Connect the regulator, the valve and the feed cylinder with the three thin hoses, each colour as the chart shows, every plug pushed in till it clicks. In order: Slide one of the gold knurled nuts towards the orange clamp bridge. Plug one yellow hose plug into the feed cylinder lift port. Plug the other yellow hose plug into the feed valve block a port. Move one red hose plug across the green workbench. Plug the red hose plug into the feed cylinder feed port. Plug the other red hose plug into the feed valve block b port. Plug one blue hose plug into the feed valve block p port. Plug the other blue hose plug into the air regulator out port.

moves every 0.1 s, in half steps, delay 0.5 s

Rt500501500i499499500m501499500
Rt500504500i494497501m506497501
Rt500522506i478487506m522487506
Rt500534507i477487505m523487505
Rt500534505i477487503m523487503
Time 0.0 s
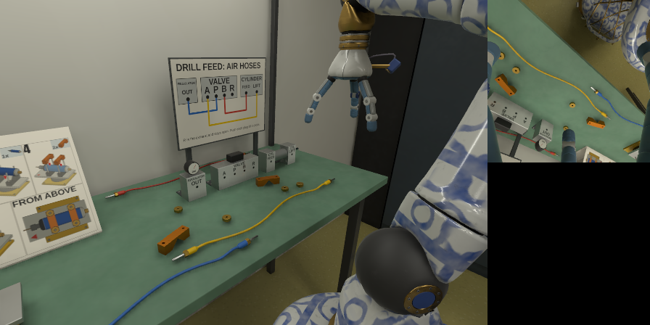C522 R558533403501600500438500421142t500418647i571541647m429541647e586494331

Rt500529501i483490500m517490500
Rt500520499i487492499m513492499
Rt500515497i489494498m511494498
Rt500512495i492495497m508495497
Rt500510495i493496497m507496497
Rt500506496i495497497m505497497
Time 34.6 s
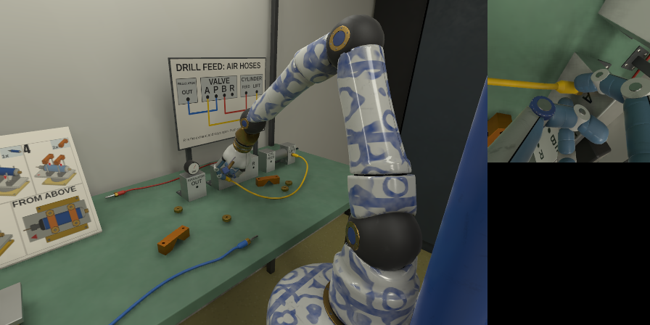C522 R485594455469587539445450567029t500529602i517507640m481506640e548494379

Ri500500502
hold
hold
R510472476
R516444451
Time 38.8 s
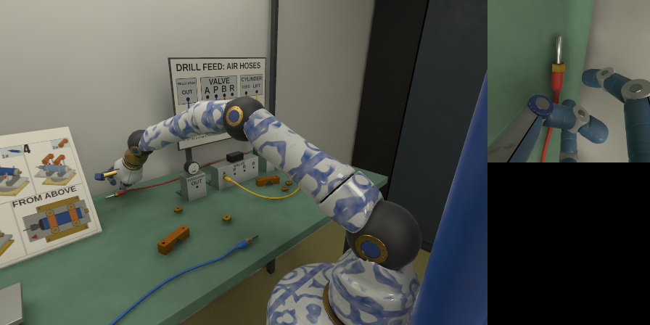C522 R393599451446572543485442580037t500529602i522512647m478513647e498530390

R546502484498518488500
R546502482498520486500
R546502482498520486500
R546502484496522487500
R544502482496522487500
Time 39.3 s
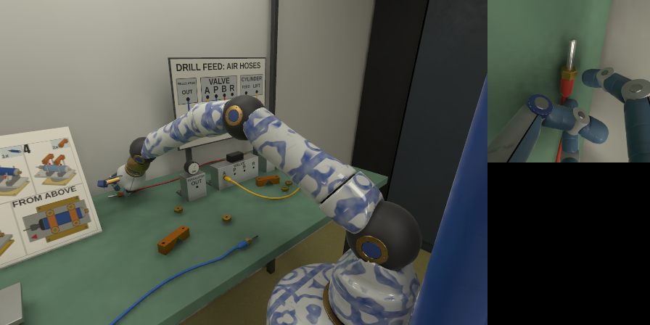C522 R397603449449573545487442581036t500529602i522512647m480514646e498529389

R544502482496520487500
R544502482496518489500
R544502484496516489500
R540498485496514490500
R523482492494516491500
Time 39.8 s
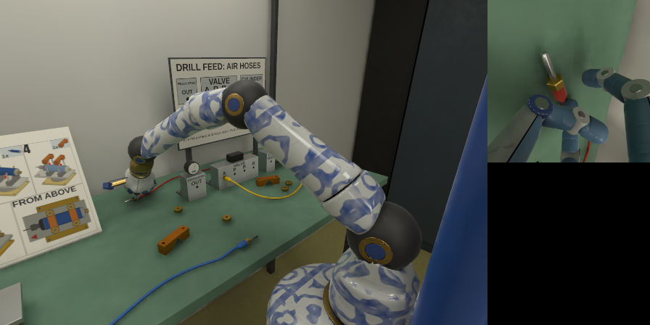C522 R411604445468580551497445584036t500529602i522512647m481514646e498520380

R506462499492520489500
R498456500490526488500
R498462498489528486500
R499468492487530486500
R501474484488530488500
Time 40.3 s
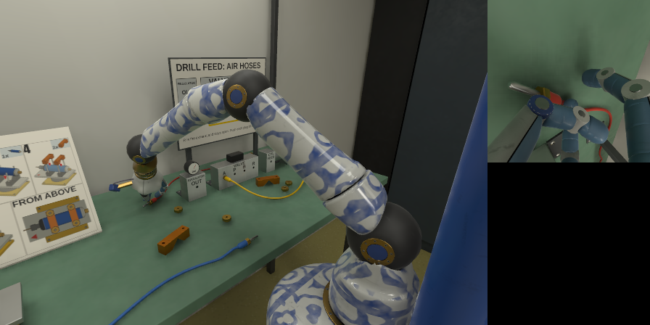C522 R421604441481583552504448585036t500529602i522512647m480513646e499516376

R506482475488528490500
R507492470488524490500
R504498479493514493500
hold
hold
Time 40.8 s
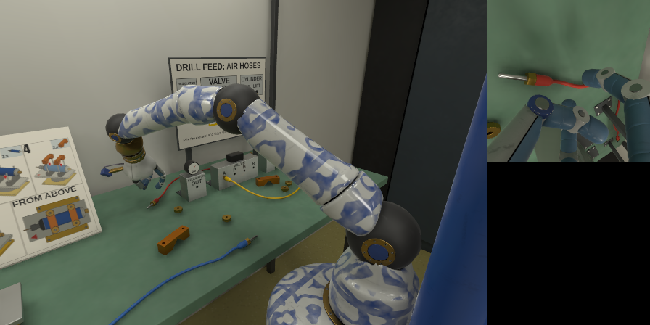C522 R422594440502589545520455587036t500529602i522512647m479513647e494523377

hold
R511518502500488500500
R521536502500478500500
R518544501500480500500
R508542499500488500500
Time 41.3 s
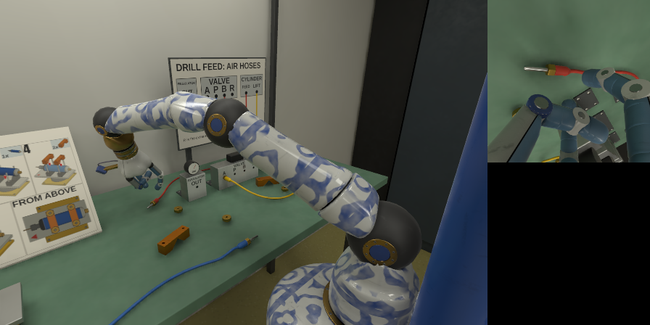C522 R423592435513591539530459586036t500529602i522512647m479513647e489529377

R502534500500494500500
R502524500
R502514500e502502510
hold
hold
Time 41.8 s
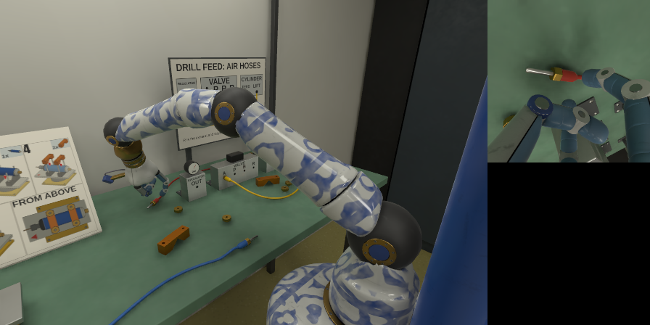C522 R426600435508591540519459589036t500529602i522512647m479513647e493524377

hold
hold
hold
Ri489494500m511494500
Ri481490491m519489491
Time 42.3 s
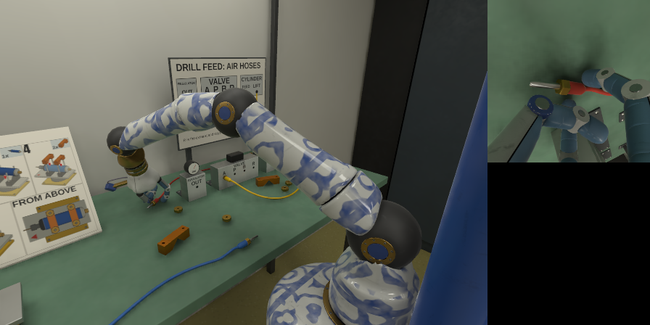C522 R426604435508591540517459590036t500529602i522512647m479513647e493525379

Ri480489489m519489489
Ri481489488m519489488
Ri480493487m520493487
Ri478497486m521497486
Ri478499487m522499487
Ri479499487
Rt500500499
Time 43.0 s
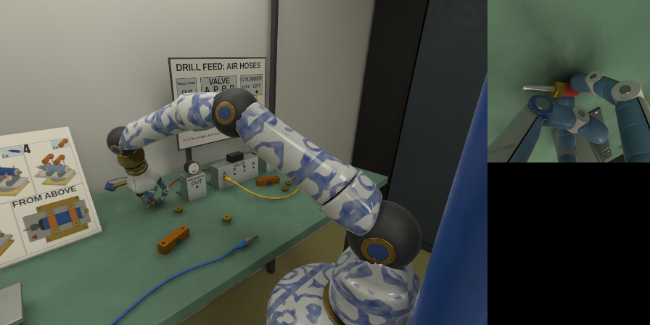C522 R426604435508591540517459590020t500529602i512503643m488503643e493525379

hold
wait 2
R516470485498492500500
R535442469496484501500
R564432450494474501500
R584444436492464501500
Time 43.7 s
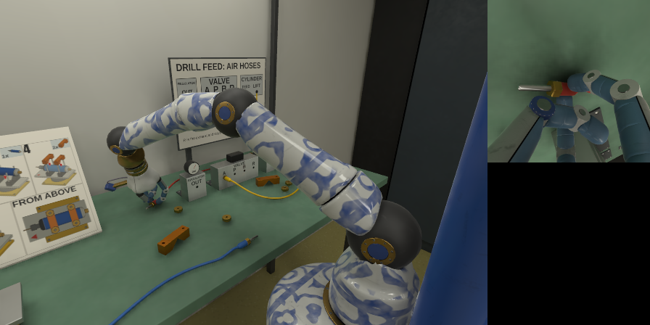C522 R426604435508591540517459590018t500529601i512501642m489501642e493525379

R597456426490458500500
R602464423489456498500
R603470425489456496500
R603472425487456496500
R603472425487454494500
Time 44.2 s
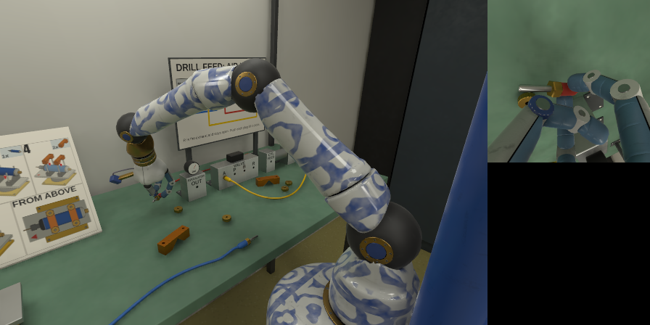C522 R435594427501592538504462592018t500529601i512501642m489501642e503512375

R606472431488454492500
R610472446490450492500
R614470468490446492500
R616470502491444494500
R617470532493442493500
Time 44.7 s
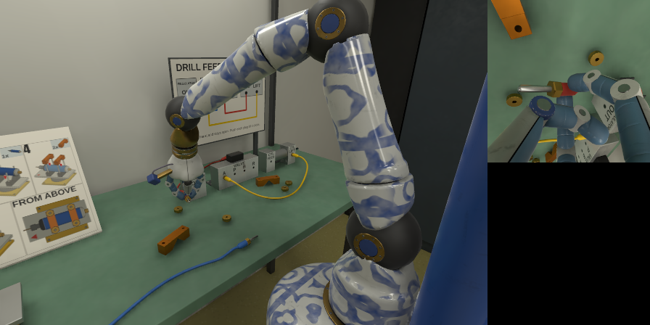C522 R461585407488595528467469589018t500529601i512501642m489501642e532490361

R615470553495442493500
R614472557495442493500
R612472559497442492500
R612472561499444492500
R615474563499444492500
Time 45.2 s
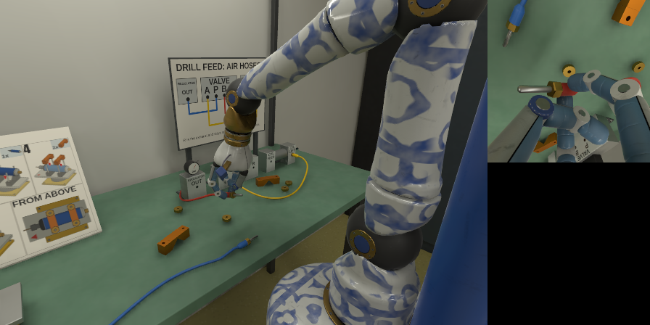C522 R490578398483597515428477566018t500529601i512501642m489501642e553485337

R613478563499444494500
R609494568502446498500
R604514573503450504500
R593542579500456510500
R583564581497462515500
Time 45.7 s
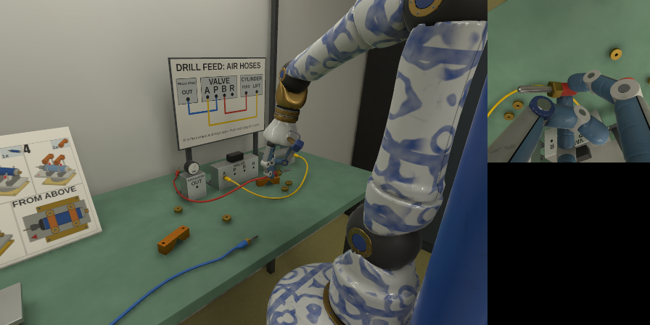C522 R520571412483599503404483521018t500529601i512501642m489501642e557485336

R575578580495466519500
R572582577496470521500
R571588567494476523500
R565592556490480524500
R552582540490484522500
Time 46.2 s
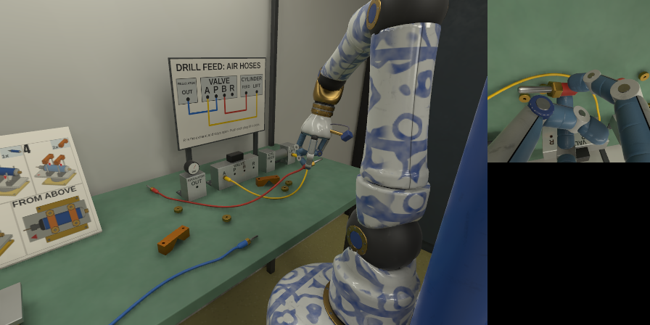C522 R547574430479598494405478478018t500529601i512501642m489501642e554486353

R537564526493490517500
R521544513498496511500
R507530505
hold
R500504500
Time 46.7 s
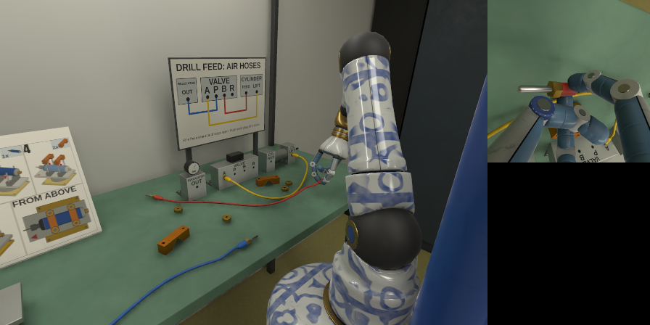C522 R565598447461589478421455459018t500529601i512501642m489501642e560504395

hold
hold
hold
hold
hold
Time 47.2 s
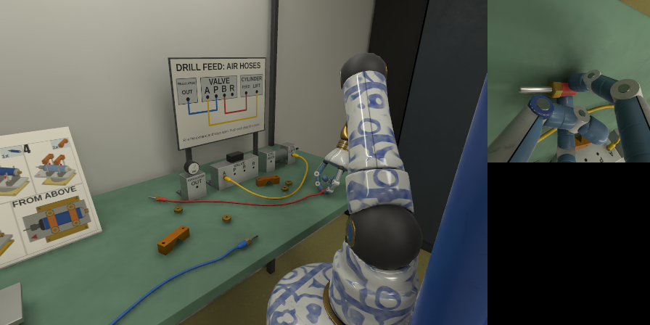C522 R567605448457587476424451458018t500529601i512501642m489501642e563509400

R502502498
hold
hold
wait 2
Rt500500501i509505498m491505498
Rt500499500
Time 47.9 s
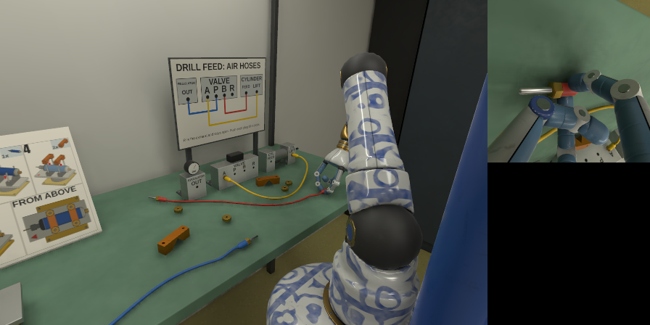C522 R567605448457587476424451458018t500529601i512501642m489502642e563509400

Ri509505498m491505498
Rt500500499i511507500m489507500
Ri506507504m493506504
Rt500500501i501505505m499504505
Rt500500501i496502504m503501504
Ri497501504m503501504
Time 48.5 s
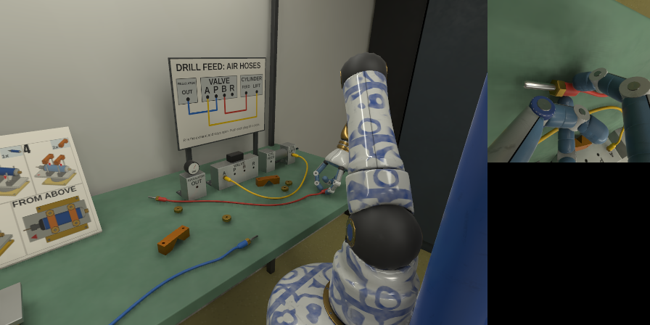C522 R567605448457587476424451458027t500528602i518505640m483505639e563509400

hold
hold
hold
Ri499500500
R500496500
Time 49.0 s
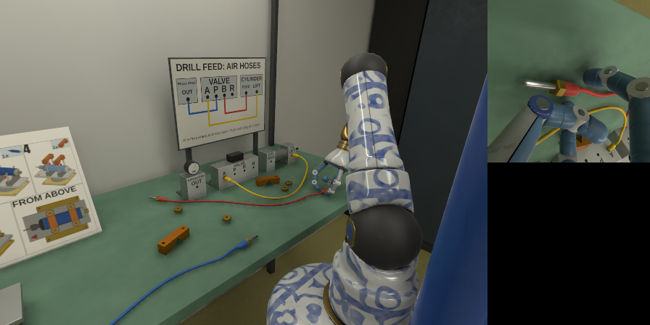C522 R567605448457587476424451458036t500528602i522512644m478511644e563509400

R500478500500510500500
R500462500500524500500
R502464498500548500500
R501478496500566498500
R501488496500576498500
R501490496500578498500
R499490496500578498500
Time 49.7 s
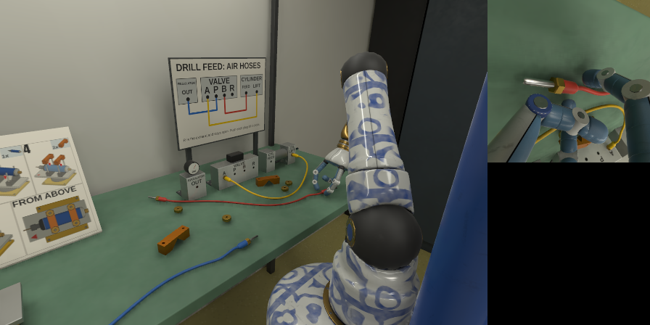C522 R567603448457587477423451460036t500528602i521512647m479512646e563508399

R499490496498578498500
R499490496498576498500
R499490496497576496500
R497492494497576496500
R495492497498578498500
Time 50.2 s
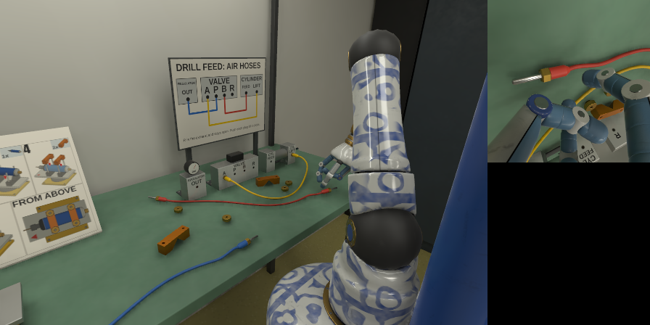C522 R567597448453588508413452515036t500528602i521512647m479512646e561496383

R495492497498578498500
R495492497498576498500
R493492497498576498500
R494492499498578498500
R494494499498576498500
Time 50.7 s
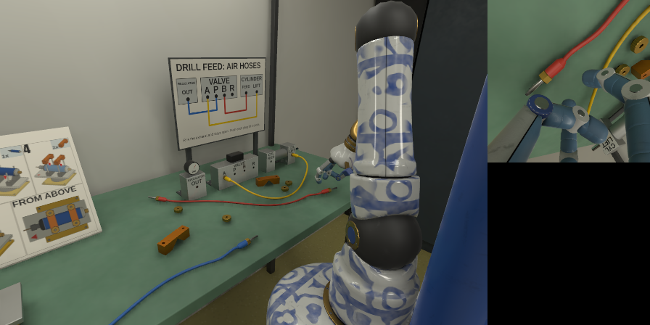C522 R567595448468589532439454564036t500528602i521512647m479512646e557490371

R492494499496572501500
R492496499496574501500e448506505
R492496499496578499500e427512515
R490494500498578498500e416518519
R492496499498580500500
